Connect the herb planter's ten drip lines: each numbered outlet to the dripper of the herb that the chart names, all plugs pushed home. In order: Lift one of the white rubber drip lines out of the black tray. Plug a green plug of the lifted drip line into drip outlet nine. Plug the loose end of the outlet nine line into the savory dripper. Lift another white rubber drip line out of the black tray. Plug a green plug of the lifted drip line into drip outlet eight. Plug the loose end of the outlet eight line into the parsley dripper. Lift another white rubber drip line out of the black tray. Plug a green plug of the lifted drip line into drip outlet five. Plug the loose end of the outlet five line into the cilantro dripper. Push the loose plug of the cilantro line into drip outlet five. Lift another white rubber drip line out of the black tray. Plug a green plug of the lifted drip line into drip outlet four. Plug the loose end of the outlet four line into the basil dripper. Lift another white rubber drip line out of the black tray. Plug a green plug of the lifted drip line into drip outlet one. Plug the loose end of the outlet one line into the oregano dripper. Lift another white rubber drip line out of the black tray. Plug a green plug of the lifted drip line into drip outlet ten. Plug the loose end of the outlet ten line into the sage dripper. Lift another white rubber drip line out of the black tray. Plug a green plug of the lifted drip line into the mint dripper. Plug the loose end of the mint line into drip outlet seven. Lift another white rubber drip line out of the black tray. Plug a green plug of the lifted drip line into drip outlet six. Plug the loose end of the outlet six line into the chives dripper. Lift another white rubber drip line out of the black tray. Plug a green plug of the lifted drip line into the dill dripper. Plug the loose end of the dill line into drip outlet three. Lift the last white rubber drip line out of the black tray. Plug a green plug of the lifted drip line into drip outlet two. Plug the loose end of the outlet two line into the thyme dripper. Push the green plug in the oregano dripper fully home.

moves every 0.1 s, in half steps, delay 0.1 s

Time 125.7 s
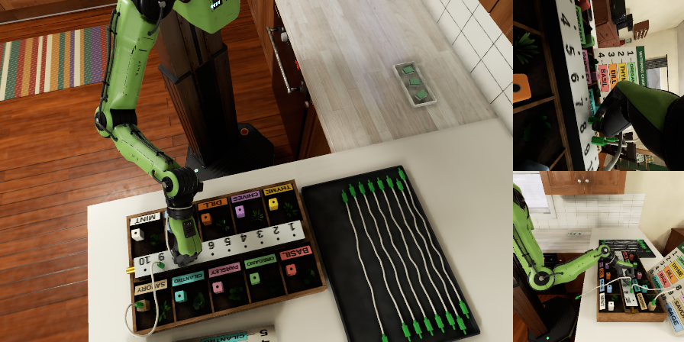C565 R445723291449576459562498421000t514537624i516559626m507545563r490543556e401691381

hold
Rt504529487i506469484
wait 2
Rt502515495i503483494
Rt500501500i500501500
Rt500499500i499502500
Rt500498500i499503500
Rt500497499i499503499
Rt501492499i500507499m500500502r500499502
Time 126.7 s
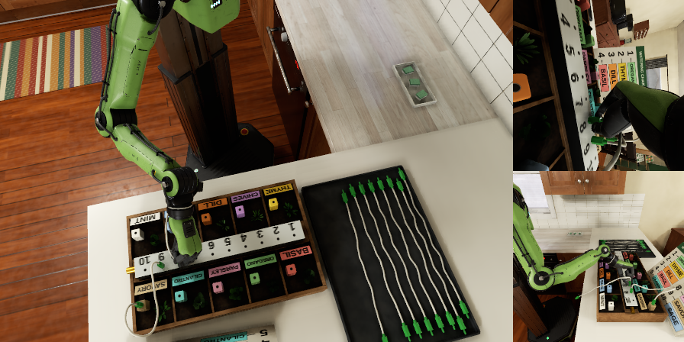C565 R445723291449576459562498421004t513534624i515562626m507545563r490543556e401691381

Rt501491500i500508499m500498506r500498506
Ri500505500m500499505r500497507
Rm500498508r500498506
Rm500500506r500500505
Rt501499500r500500503
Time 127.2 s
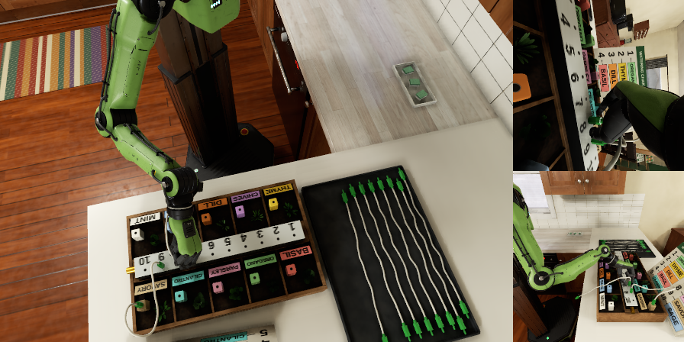C565 R445723291449576459562498421015t514526624i515569625m507543571r490540564e401691381

Rr500500502
R508490506m499500502r500500501
R518472516
R525456533
R525450553
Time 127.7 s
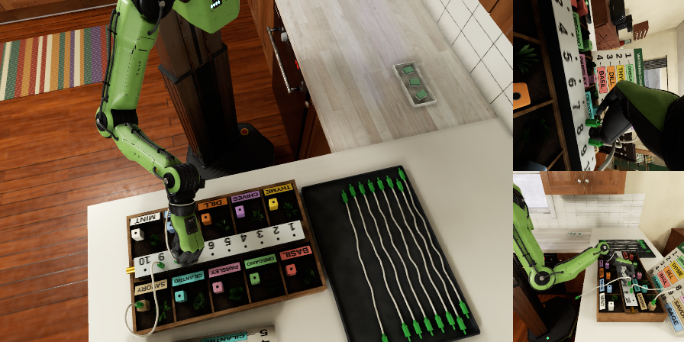C565 R448718295450576459562498421016t515525624i516569625m506543574r490540566e402691380

R520454576502500500500
R512464592504498500500
R504476602506498498500
R500480606506498498500
R486486600508498504500
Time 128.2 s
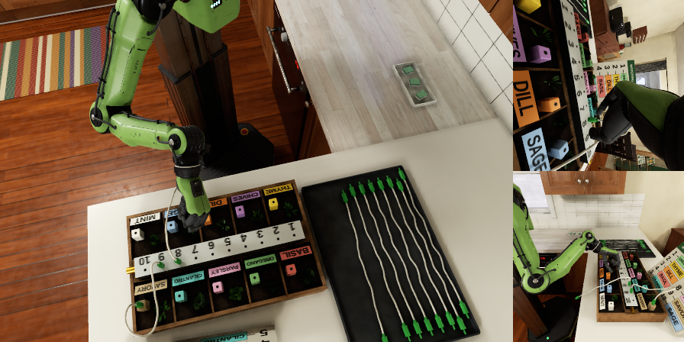C565 R451709318451578460563499423016t515525624i516569625m506543574r490540566e395691386

R460496585510500516500
R439504563511502528500
R427508546511504534500
R423510534511504536500
R425510530511504538500
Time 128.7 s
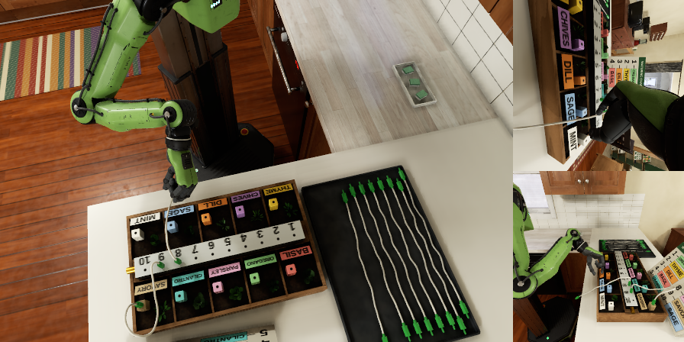C565 R435709335434568467560520423016t515525624i516569625m506543574r490540566e383684389

R431516534515502536500
R439524543519502532500
R455540555523498523500
R481560562526492509500
R505572562526486497500
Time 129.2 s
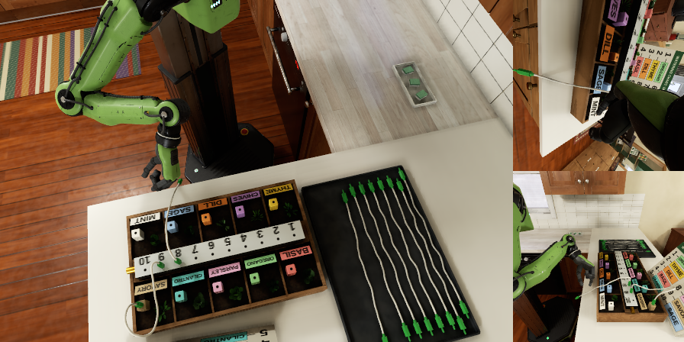C565 R422717347421555475554546430016t515525624i516569625m506543574r490540566e377682396

R521574554522478488500
R529572545516474482500
R529568543511472478500
R527564547511472478500
R527562553511472476500
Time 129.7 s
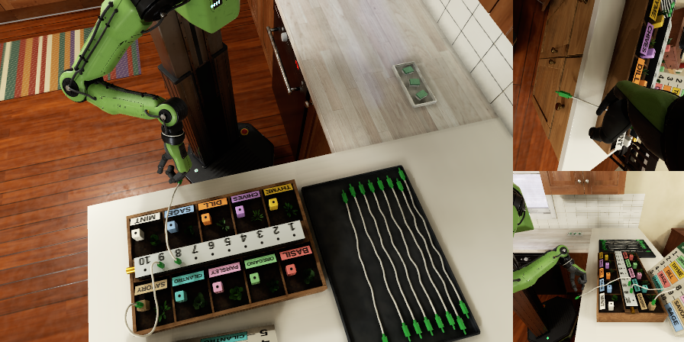C565 R429736360436570468575546452016t515525624i516569625m506543574r490540566e373684411

R527560555509474476500
R523558553507476476500
R515554540506482480500
R502550514502490486500
R496536496
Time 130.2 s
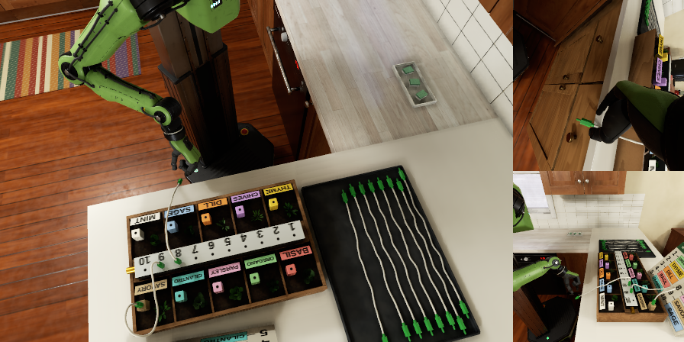C565 R434751369456581462589533469016t515525624i516569625m506543574r490540566e371683425

R498516494500498496500
hold
hold
hold
hold
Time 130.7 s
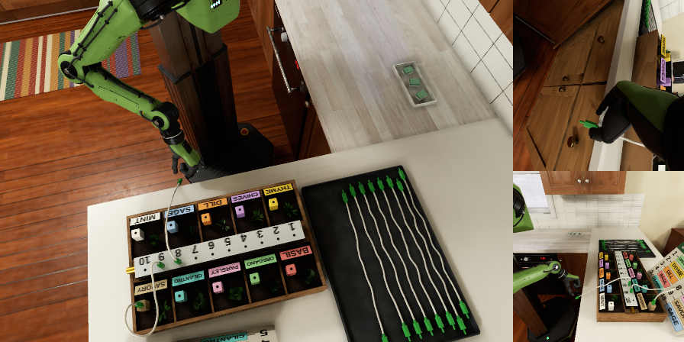C565 R434753369458582461590531469016t515525624i516569625m506543574r490540566e370683425

R500500500
hold
hold
R496508492t500502500i500497499
R494516482498502500500t501511498i501488497m500500498r500500498
R492520482t500503500i500496500m501500500r499500500
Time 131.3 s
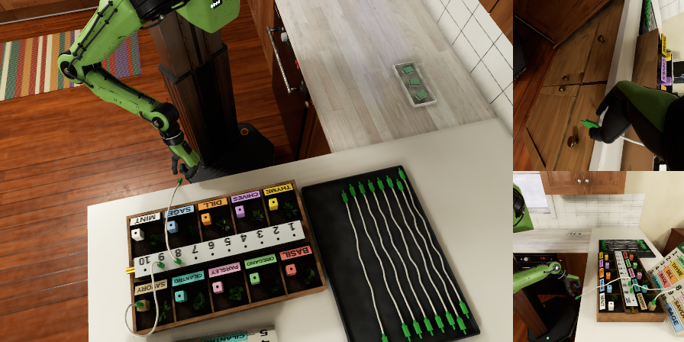C565 R433755367458582461590531469012t515528624i516565624m506543574r490540566e371683424

R492518486t501512497i501488497m500500498r500500498
R490518490t500500501i500501501m500500501r500500501
R492514492t499495501i499505501
R496508496t499492502
R500502498500500500500r500500501
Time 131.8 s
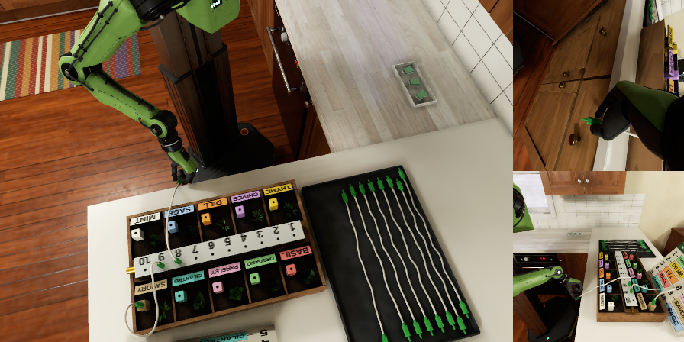C565 R431759365458582461590531468010t515529624i516564625m506543574r490540566e371683423

hold
R500500500
hold
hold
hold
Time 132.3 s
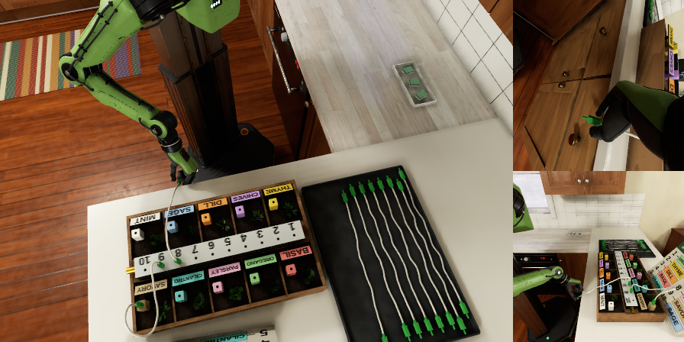C565 R431759364458582461590531468012t515527624i515566625m506543574r490540566e371683423

R500502500t500505500i500496500
hold
Rt500505500i500496500
R500500500t500504500i500495500
Rt500504500
Rt500504500i500495500
